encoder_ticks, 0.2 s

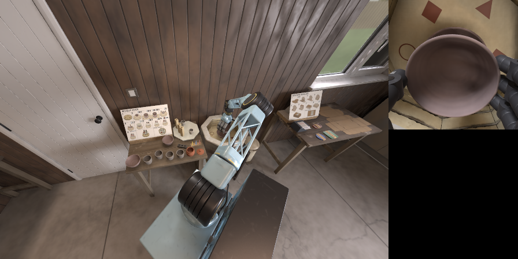R joints 92 73 37 69 133 -52 53, 311 -792 102, 0 -1 -100, 17 99 -1, 123, tips 0 -76 176, 30 64 178, 0 70 178, -30 64 178. Torso joints 679. Base. Head -52 46. Camera -11 139 1032, 42 -55 -72, -79 -61 0
3094,2875,2472,2838,3558,1455,2656,123,0,-76,176,30,64,178,0,70,178,-30,64,178,679,0,0,2048,1453,2571

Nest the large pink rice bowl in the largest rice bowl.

3089,2890,2467,2828,3554,1462,2657,108,0,-68,177,30,62,178,0,63,179,-30,60,179,679,0,0,2048,1453,2571
